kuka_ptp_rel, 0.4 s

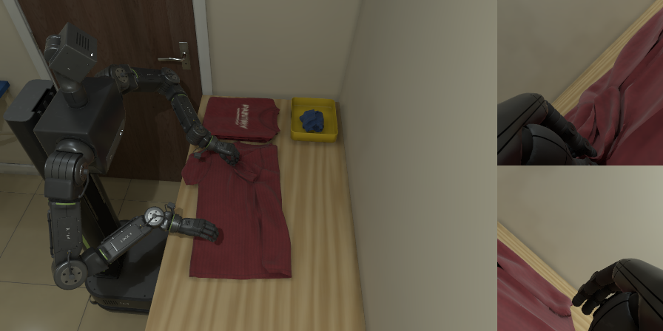R joints -5 44 -32 128 -30 -54 69, 468 -207 92, 58 -3 -82, 82 -4 58, 37, tips 13 15 104, 18 64 105, 4 64 105, -10 65 102, -23 66 92. L joints 33 53 -70 113 -11 -50 80, 507 178 32, 37 -5 -93, -92 13 -37, 0, tips 12 -29 106, 18 -40 105, 3 -42 106, -10 -45 102, -23 -41 92. Torso joints 749. Base. Camera 651 -883 1265, -5 65 -76, 100 8 1

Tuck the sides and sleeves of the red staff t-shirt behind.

R: GRIP(36.9)
L: PTP_REL {A1 0.35, A2 0.34, A3 0.09, A4 0.39, A5 0.63, A6 -0.10, A7 -0.31}
L: GRIP(0.3)
L: SET_thumb({thumb_x 1.5, thumb_y -12.3, thumb_z -6.3})
L: SET_index({index_x -0.6, index_y 8.0, index_z -2.9})
L: SET_middle({middle_x 0.7, middle_y 2.8, middle_z -2.4})
L: SET_ring({ring_x 0.0, ring_y 5.2, ring_z 0.0})
